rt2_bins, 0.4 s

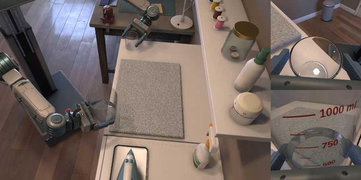R 770 58 107, 16 94 -30, 98 -17 -1, 107. L 440 469 63, 3 -87 -49, -100 -4 0, 104. Camera 1216 -183 929, -44 41 -80, 65 76 3

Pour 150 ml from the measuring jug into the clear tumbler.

0 128 128 128 128 128 128 29 127 127 108 117 128 128 15
